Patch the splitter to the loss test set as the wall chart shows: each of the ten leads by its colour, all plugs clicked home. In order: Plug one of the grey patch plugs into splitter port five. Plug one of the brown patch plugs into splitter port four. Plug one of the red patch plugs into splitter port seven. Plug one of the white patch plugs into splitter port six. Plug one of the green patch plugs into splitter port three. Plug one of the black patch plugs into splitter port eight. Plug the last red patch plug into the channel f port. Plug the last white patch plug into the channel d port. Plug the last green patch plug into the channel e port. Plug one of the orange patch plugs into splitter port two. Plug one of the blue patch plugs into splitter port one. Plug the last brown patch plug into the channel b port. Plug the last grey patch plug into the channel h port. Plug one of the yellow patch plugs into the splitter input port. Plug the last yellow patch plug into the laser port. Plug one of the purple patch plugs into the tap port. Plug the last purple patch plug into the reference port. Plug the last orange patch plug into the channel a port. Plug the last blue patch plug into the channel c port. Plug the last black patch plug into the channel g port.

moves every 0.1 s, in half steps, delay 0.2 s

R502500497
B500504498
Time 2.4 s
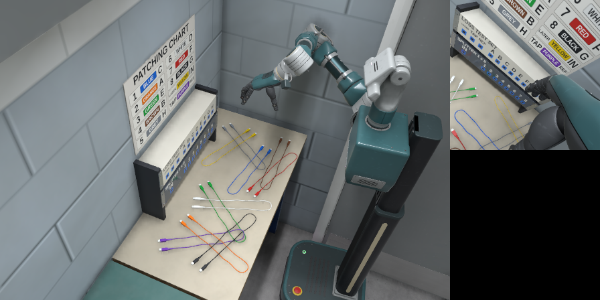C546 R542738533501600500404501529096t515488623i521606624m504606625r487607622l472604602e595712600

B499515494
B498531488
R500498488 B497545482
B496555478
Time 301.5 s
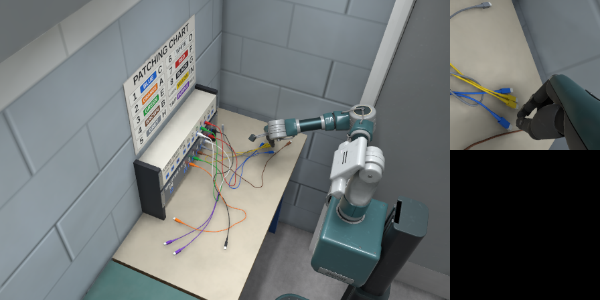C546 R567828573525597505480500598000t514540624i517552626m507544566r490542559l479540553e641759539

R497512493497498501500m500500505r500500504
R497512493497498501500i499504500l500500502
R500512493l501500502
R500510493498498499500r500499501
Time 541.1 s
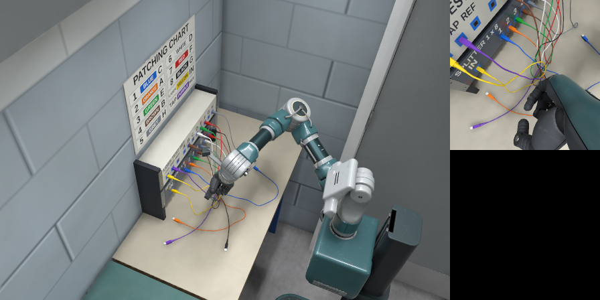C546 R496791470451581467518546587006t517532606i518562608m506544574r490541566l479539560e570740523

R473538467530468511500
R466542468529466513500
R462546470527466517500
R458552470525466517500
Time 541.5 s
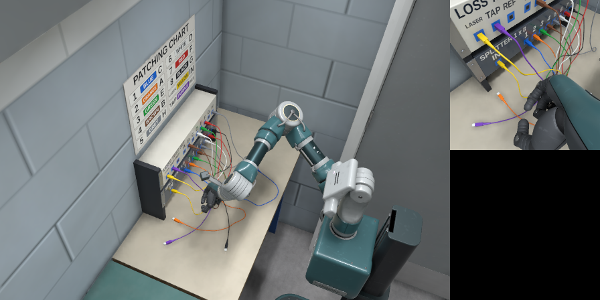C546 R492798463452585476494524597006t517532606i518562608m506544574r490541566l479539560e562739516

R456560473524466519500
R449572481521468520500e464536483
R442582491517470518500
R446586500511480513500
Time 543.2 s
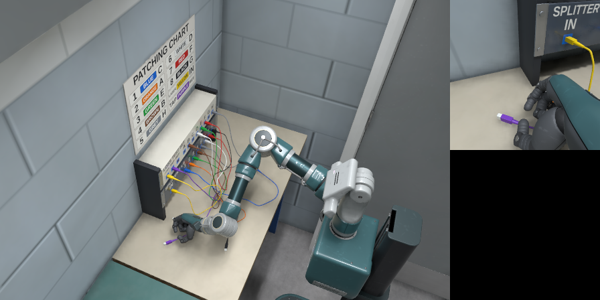C546 R467835457443579477454492588006t517532606i518562608m506544574r490541566l479539560e543762505

R495520497502502501500
R501506498
hold
hold
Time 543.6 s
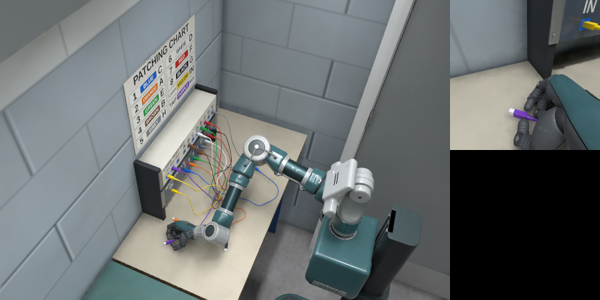C546 R463841455442579479455491589006t517532606i518562608m506544574r490541566l479539560e541766503

Rt500505500i500494500
hold
Ri500494500
Ri501494499
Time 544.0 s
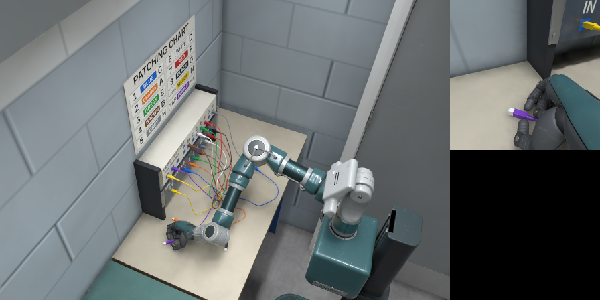C546 R463841455442579479455491589003t517534606i518559609m506544574r490541566l479539560e541766503

R502500497t501499499i501497498
Rt501503497i501494496m500500497r500500498l500500498
Rt501507496i502492495r500500497
Rt501508496m500500497l500500497
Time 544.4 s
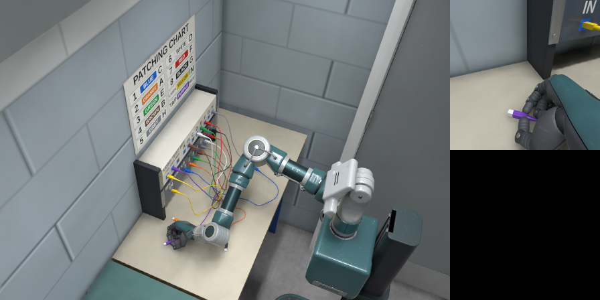C546 R463841455443579479455491589000t518535606i519556608m506544574r490541566l479539560e541766503

Ri501492496m500500497r500500497
R501500498m500500497r500500497l501500498
Rm500500497l501501498
Rm500500497r500500497l500501498
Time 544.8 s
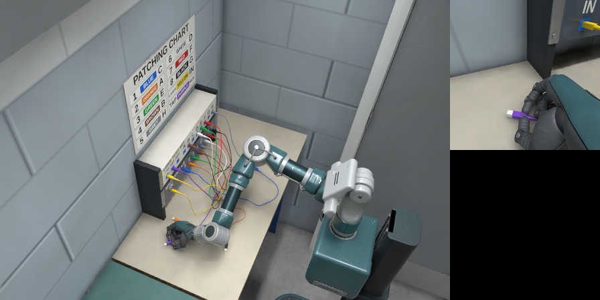C546 R463841455442579479455491589000t518535606i520555608m506544570r490540563l479539557e541766503

hold
Rm500500497r499500497l500500498
hold
Rt501507497m500500497r500501498l500501498
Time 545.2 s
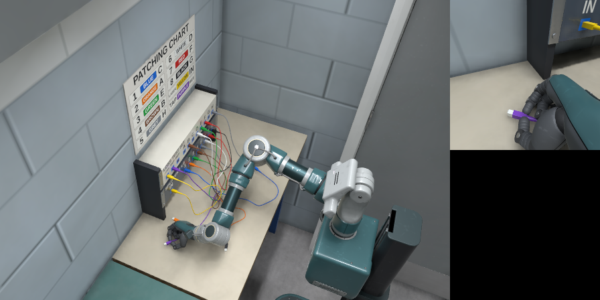C546 R463841455442579479455491589000t518535606i519555608m506544565r490540559l479540554e541766503

R501498498t501509496i502491495m500501498l500501498
R501496498t502513493i503487492
R502488497t501512494i502489493r499501499
R505472496t501508497i501492496
R516460493500502500500t501506497i501493496r499501499
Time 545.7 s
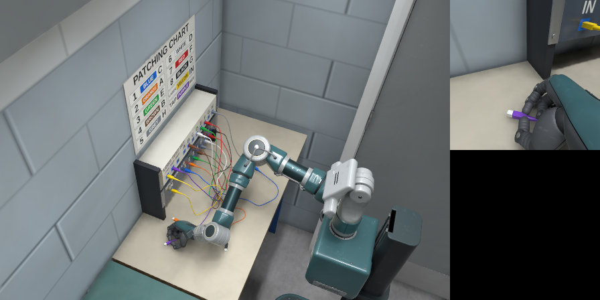C546 R464840455442579479455491589000t518536606i519554608m506545563r490541557l479541552e541765503

R543462484499504497500r500501499
R567470475499508495500
R583478471500510493500t501507497
R588482474500514493500t501509496i502491495
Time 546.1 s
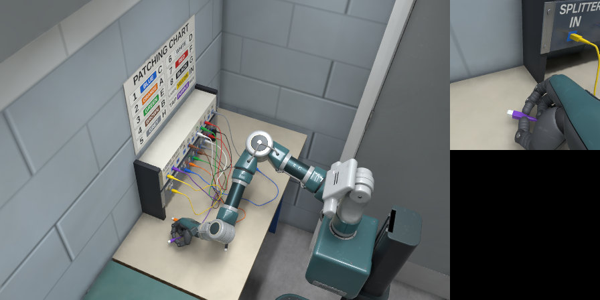C546 R472832452443580480458493590000t518535606i519554608m506545563r490542556l478541551e543760504

R592484483498520492500t501510495i502490494e497486489
R592484495498526492500t501512494i501489493e497486489
R592482506499532490500t502513493i500488492
R588482516497538489500t502514492i501487491
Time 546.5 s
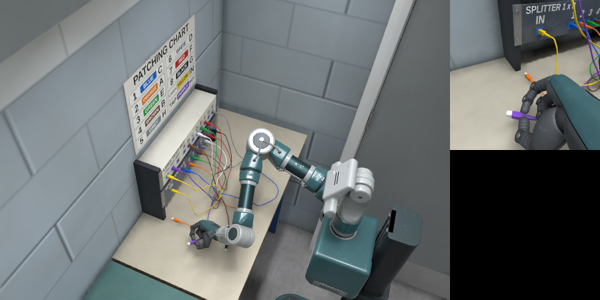C546 R491829449445583487471496595000t517536606i521554608m506545563r490543556l478541551e542757502

R587480522496542491500e504480498
R584478527494542491500e513448489
R575468534487542494500e531428503
R561460539480538498500e553424525
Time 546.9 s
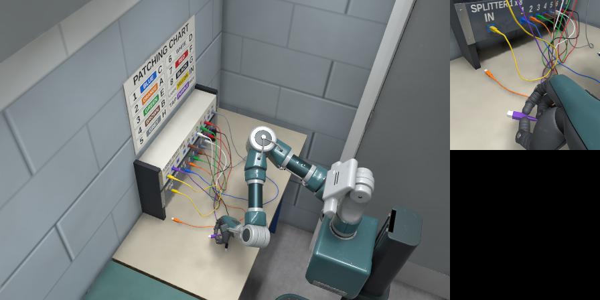C546 R509824455448586499498500600000t517536606i519554609m506545563r490543556l478541551e544751501

R542450542473532502500e575426546
R525444541465526507500e592446568
R511440539462522512500
R502440539461518514500t502510495i502490494l500501499
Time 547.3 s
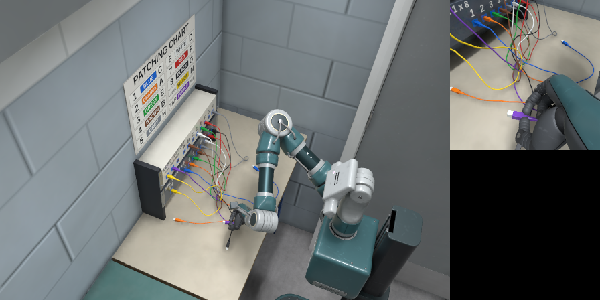C546 R519814463446584495522519596000t517536606i519554609m506545563r490543556l478541551e558736510

R497442536464516513500t502506497i501493496m500501499r500501499
R497448531468514514500
R498460522477510512500t502507497
R501472514483506509500e542524530
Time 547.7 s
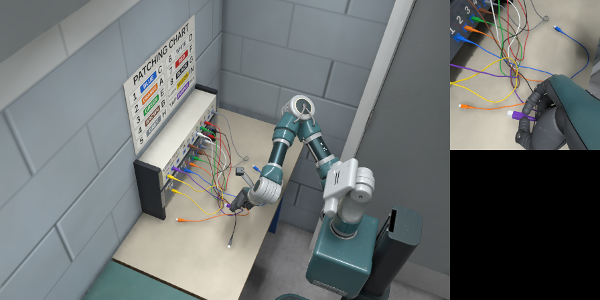C546 R518803470438576483529543585000t517535606i519554609m506545562r490543555l478542550e574737523

R499484506492504505500
hold
hold
hold
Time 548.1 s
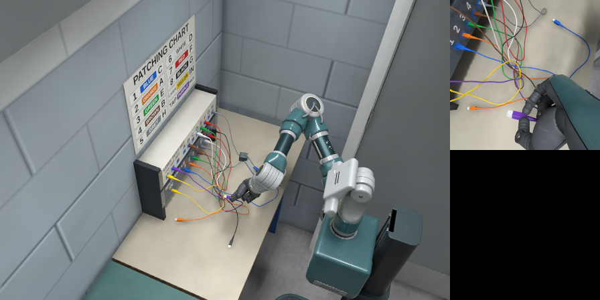C546 R518798473433571478530553579000t517535606i519554609m506546562r490543555l478542550e583741530

hold
R499492502492502505500
R495484504483502509500
R492474509475502511500
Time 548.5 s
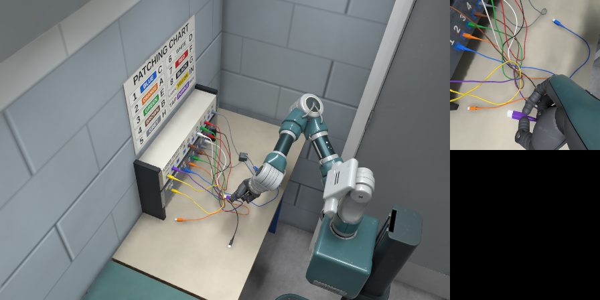C546 R517797473432570477530555578000t517536606i519554609m506546562r490543555l478542550e584742531

R488466512468504514500
R486462512464506518500
R483462516463504519500
R477468519461504518500
